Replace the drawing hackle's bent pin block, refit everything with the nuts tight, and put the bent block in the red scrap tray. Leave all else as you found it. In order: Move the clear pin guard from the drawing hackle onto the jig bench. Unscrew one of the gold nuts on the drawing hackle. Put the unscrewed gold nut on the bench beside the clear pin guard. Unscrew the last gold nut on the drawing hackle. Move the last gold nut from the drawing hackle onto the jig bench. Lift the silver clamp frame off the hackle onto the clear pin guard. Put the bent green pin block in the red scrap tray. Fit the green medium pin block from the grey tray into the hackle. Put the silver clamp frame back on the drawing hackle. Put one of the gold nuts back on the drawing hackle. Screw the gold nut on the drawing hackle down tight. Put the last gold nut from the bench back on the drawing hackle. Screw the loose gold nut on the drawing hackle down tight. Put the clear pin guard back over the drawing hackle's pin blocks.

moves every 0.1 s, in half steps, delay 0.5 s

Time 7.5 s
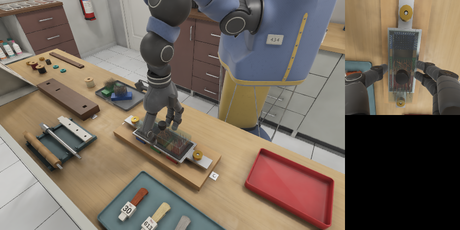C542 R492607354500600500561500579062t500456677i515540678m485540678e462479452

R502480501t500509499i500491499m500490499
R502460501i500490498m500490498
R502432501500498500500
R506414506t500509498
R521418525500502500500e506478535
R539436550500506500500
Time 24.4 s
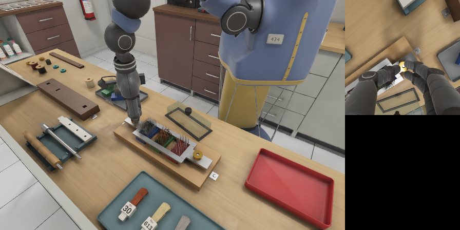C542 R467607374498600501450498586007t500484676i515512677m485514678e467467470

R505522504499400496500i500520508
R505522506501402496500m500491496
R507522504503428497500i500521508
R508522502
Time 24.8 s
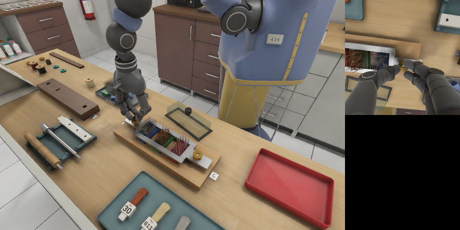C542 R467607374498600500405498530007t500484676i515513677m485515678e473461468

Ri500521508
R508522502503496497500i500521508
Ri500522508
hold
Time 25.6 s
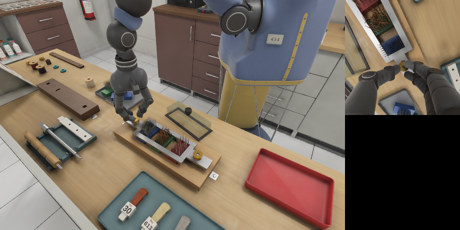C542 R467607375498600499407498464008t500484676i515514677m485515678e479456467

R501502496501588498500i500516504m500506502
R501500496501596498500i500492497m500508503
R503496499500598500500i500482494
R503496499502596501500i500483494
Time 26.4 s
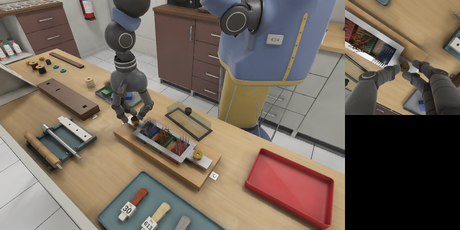C542 R468606374500600500405500532014t500484676i515529684m485513677e467466472

R499498502502596501500i500495498
R499498502502596501500
R499498502500596500500i500495498e480530502
R499498502500596500500
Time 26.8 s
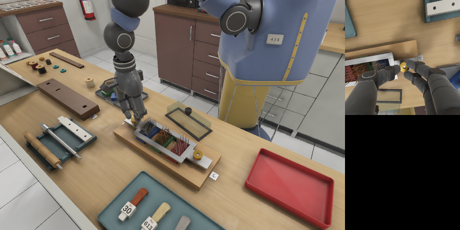C542 R467606373500600500460500592010t500484676i515518679m485515678e462473474

R499498502500596500500
R499498502500592500500e490514499
R499498502500588500500
R501498503499588502500i500496498
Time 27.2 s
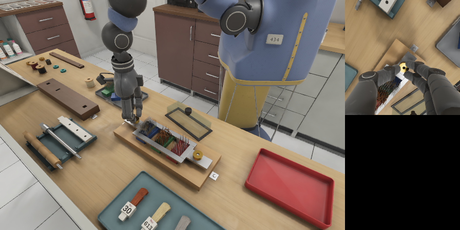C542 R466606373500600500523500597009t500484676i515516678m485515678e457479476

R501498503499592502500
R501498503500596500500
R501498503500598500500i500495498
R501498503500598500500m500500501
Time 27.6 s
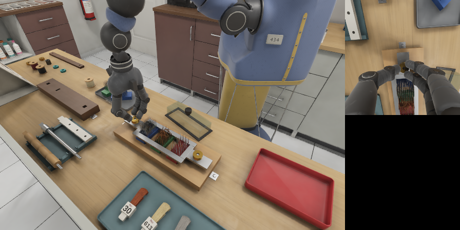C542 R465606374500600500581500558009t500484676i515515678m485515678e454483477

R503498503499596502500
R503498503499594502500
R503498503502594501500i500494498m500501501
R503498505502592501500i500500501
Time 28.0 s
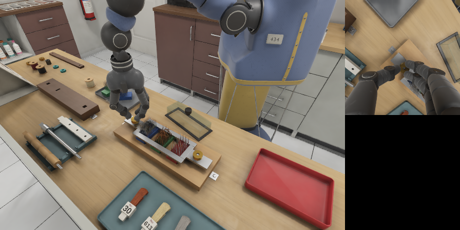C542 R465606375500600500600500492009t500484676i515516678m485515678e450489479

R507500504500592500500i500503501e491520501
R507500504500588500500i500504501e491520501
R505500504502582501500e489524496
R506500502502578501500e482540497
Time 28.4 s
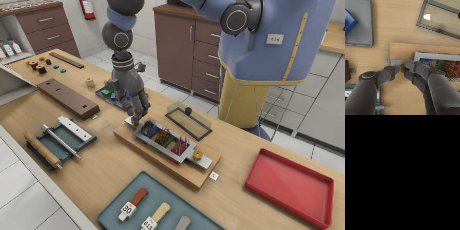C542 R466606376500600500569500428007t500484676i515512677m485515678e447495480

R508500500502582501500
R508500500502588501500
R506506502500578500500m500500499
R504518501500542500500
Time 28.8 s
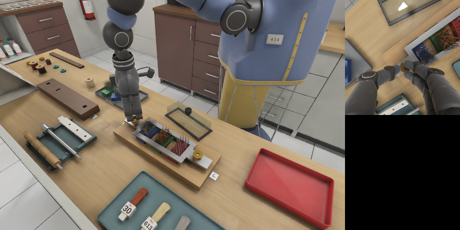C542 R466606376500600500500500400009t500484676i515515678m485515679e445499481

R501526504500498500500
R500524506503450499500i500501501m500500501
R500522508503418499500i500501503m500502503
R500522508503406499500i500501503
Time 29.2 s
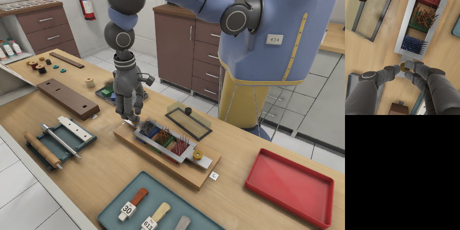C542 R467606376500600500448500415009t500484676i515515678m485516679e443505480

R500522508503404499500i500502504m500504504
R500522508504404499500
R498522506504404499500i500503504m500505504
R498524506504404501500i500504504m500506504
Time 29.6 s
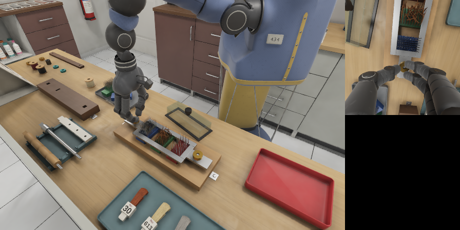C542 R467607375500600499459499409007t500484676i515514676m485513676e443504480

R498524506502404501500i500505504m500507504
R496524505502402501500m500508504
R496524505504400501500i500507505m500509505
R497524503503400503500m500510505
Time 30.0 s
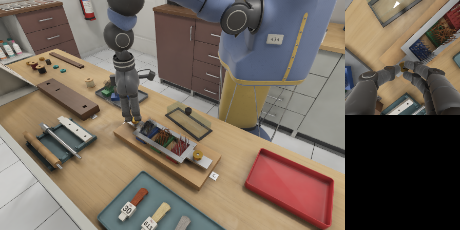C542 R466607375500600499528499404006t500484676i515513676m485512676e445500481

R497524501501400503500i500507505m500510505
R500524500501400503500m500511505
R500526500501402503500i500507505m500511505
R502526501499402502500i500508504m500512504
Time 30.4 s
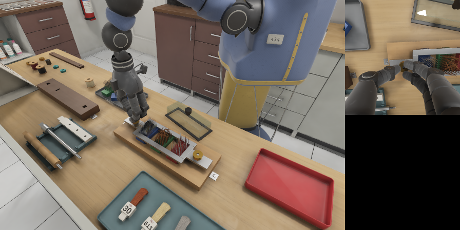C542 R465607375501600499589499454006t500484676i515513677m485512677e447495480

R502526501499400502500
R504526501499400502500m500513504
R504526501499400502500i500509505m500513505
R506524502497400501500
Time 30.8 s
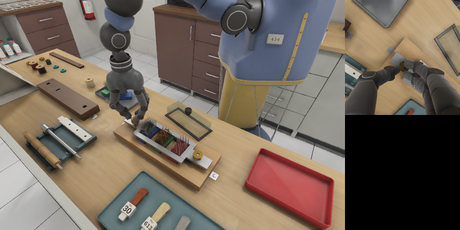C542 R465606374501600500597499526006t500484676i515513678m485512678e451489477

R506524502497400501500m500513505
R507526504497400501500i500509505m500513505
R506526506496400499500
R506526506496402499500m500514505
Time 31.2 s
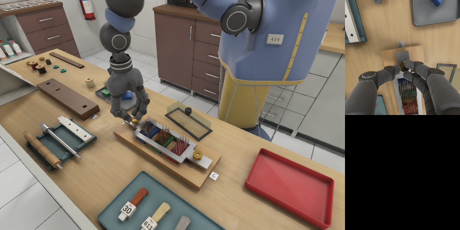C542 R466606373501600501562499579007t500484676i515514677m485513677e455482474

R506526508498402499500
R506526508498400499500
R506526508499400497500
R503526509499400497500
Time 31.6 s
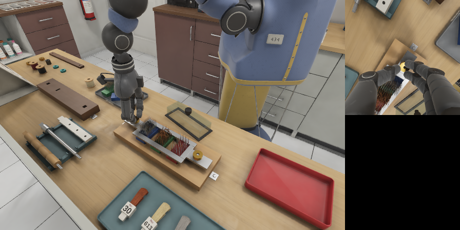C542 R467606372499600501493499600008t500484676i515515678m485514678e460475472

R503526509499400497500m500515504
R501526511499400496500i500510504
R501526511499400496500m500515505
R501524511501404496500i500511505
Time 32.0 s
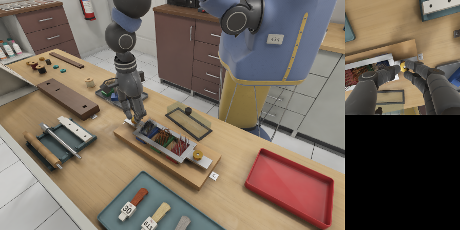C542 R468606373499600500428499569008t500484676i515515678m485514678e466469471

R501524509501434496500
R502524507501472496500
hold
R501524504i500511505
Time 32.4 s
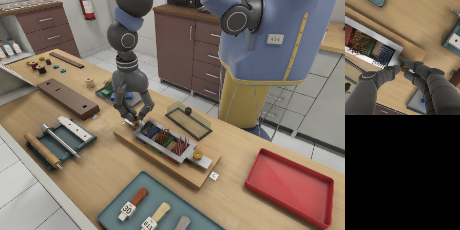C542 R468606374499600500400499503008t500484676i515514677m485514677e471463470

Ri500512505m500515506
R501514504m500516506
R501502504503502499500
R501498503501532498500i500512505
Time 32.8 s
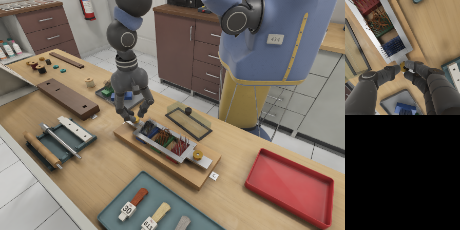C542 R468606375499600499406499465008t500484676i515514678m485514677e473461470

R503500499501570498500
R503500499500592500500i500507503m500494498
R501500498502598501500i500503501m500487496
R503496497500598500500i500493496m500487495
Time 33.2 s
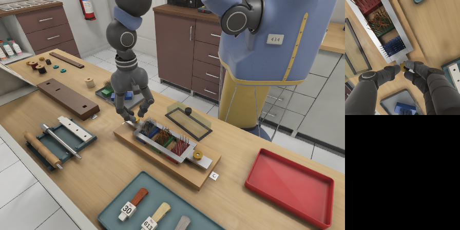C542 R468606375499600500405499469013t500484676i515518680m485522681e474460470

R501496498500598500500i500491496
R499498497500598500500
R499498497500598500500i500496498m500498499
R498498499502598501500
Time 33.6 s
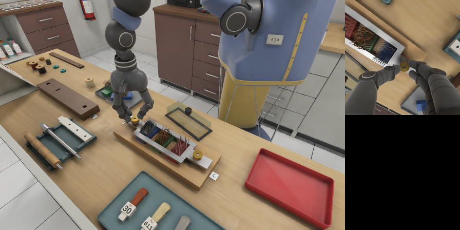C542 R468606374500600500404500528017t500484676i515525683m485522681e468466472

R497500501502598501500i500497499
R498498499500598500500i500499500
R497498501500598500500
R497498503500598500500
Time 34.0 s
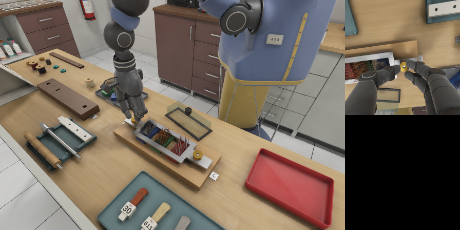C542 R467606373500600500457500590010t500484677i515516679m485516678e462472474

R497498503502598501500
R498498506502598501500
R498498506502598501500e482528503
R500498506502598501500
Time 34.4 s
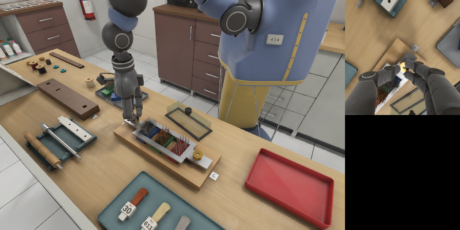C542 R466606373500600500521500598009t500484677i515515678m485515678e457479476

R500498506502598501500
R502498507499596502500
R502498507499594502500
R504498508502594501500
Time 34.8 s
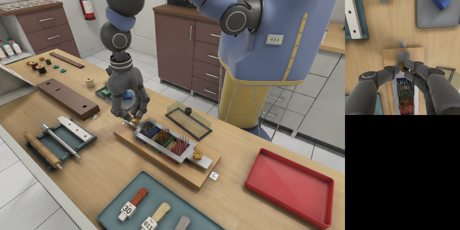C542 R465606374500600500582500557009t500484677i515515678m485515678e453486477

R505498506502594501500
R505498506500594500500
R506498506500594500500
R506498506500594500500
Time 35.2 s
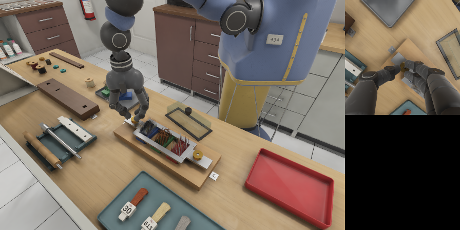C542 R465606375500600500598500479009t500484677i515514678m485515678e449492479

R506498502502590501500i500501500e503494497
R506498502502586501500e510478495
R508498502500588500500
R508498502500592500500
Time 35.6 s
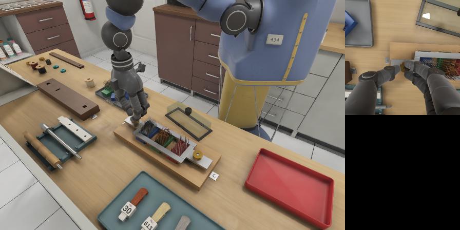C542 R465606376500600500567500426008t500484677i515514678m485515678e446498481

R506498502500594500500e490520497
R506498500500594500500
R508502500500582500500
R506516502500546500500e483544495
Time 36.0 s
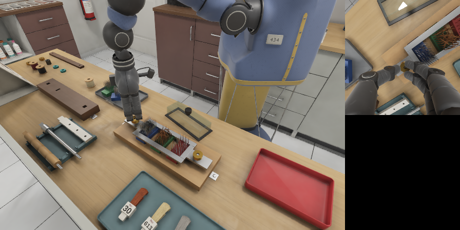C542 R466606376500600500505500400009t500484677i515515678m485515678e446497481

R503524503500502500500m500500501e485540493
R501524504503454499500e491522495
R500522506503420499500i500503503e499504496
R500522508503408499500m500503503
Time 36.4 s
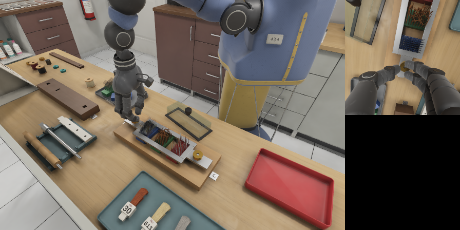C542 R467606376500600500441500419008t500484677i515514677m485515677e445500480

R500522508503406499500m500505504
R498522508503404499500i500504504m500506504
R498522506504404499500m500507505
R498522506504404499500i500506505m500508505
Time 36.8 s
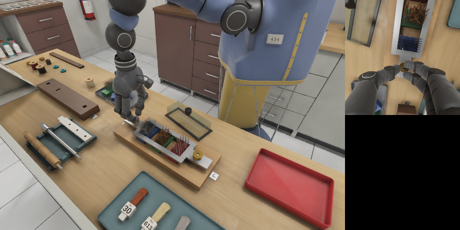C542 R467607375499600499471498404006t500484677i515513676m485511676e444502480

R498522506504402501500m500509505
R496522505502402501500i500507505m500510505
R497524503502402501500i500508505m500511505
R497524501502400501500
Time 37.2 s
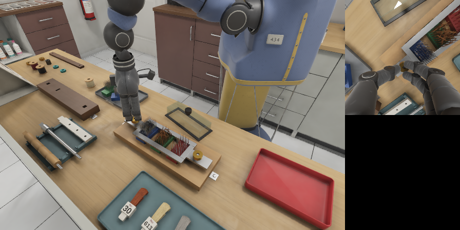C542 R466607375500600499540499408005t500484677i515512676m485511676e446499481

R499524502501400503500i500509505m500512505
R500524500501402503500m500513505
R500524500501400503500i500510505
R502524501499400502500m500514505
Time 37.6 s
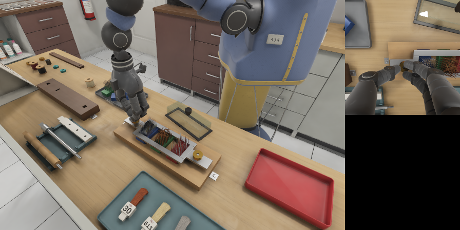C542 R465606375501600499587499450006t500484676i515513677m485511677e448494480

R504524501499400502500i500510505
R504524501499400502500m500514506e516476482
R506524502499402502500i500511506m500515506
R506524502497402501500m500515506
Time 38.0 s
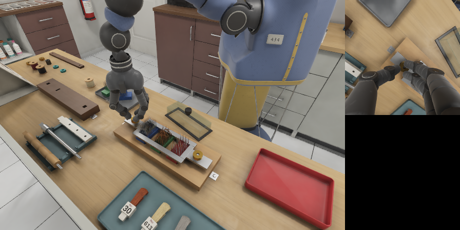C542 R465606374501600500598499521006t500484676i515513677m485512677e452487477

R507526504497400501500m500516505
R506526506497400501500i500511505m500516505
R506526506498400499500
R506526506498400499500
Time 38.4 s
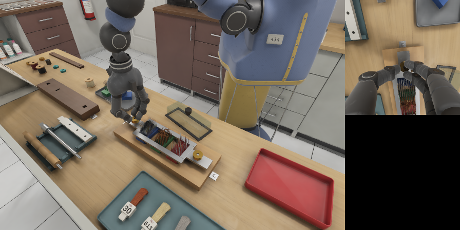C542 R466606373500600501551499586007t500484676i515514678m485513678e457480474

R506526508498400499500i500512505m500517505
R505526510499402497500
R503526509499402497500
R503526509499400497500
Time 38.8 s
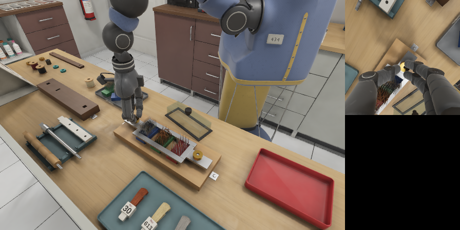C542 R467606372500600501488499599007t500484676i515514678m485513678e462473472

R503526511499400497500m500517505
R501524511499400497500i500512505
R499524510501402498500i500513506m500517506
R499524510501402498500
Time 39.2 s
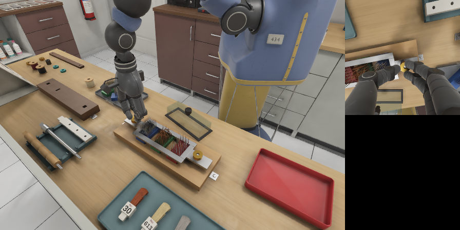C542 R468606373499600500425499566008t500484676i515514678m485514678e467467470

R500524508501430496500m500518506
R500524506501470496500
Ri500514505
hold
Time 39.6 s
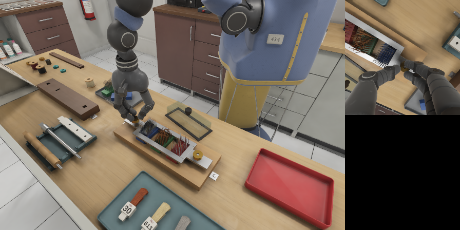C542 R468606374499600500400499499008t500484676i515514678m485514677e473461469

hold
R499516504i500515505e483518495
R499504504m500518506e472526510
R499498502501526498500e464534514
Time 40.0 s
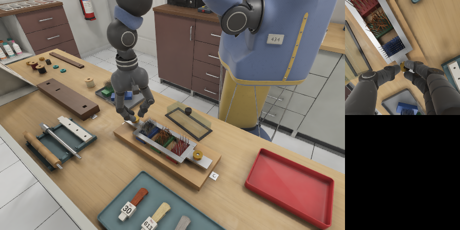C542 R468606375499600499405499468008t500484676i515514678m485515678e476458469

R503500499501566498500m500514504
R503500497501590498500i500510503m500491497
R503498497502596501500i500496499m500485495
R503494499502596501500i500489496m500485495
R501496498500596500500i500489496
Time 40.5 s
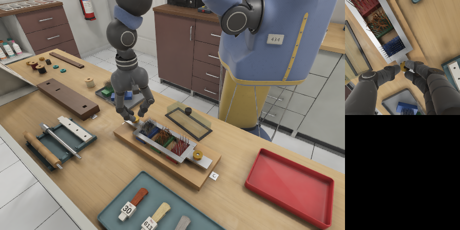C542 R468605375500600499404500471015t500484676i515518680m485525682e472462471

R499498497500596500500i500493497
R499498497500596500500i500496498
R499498497502596501500i500495498
R498498499502596501500
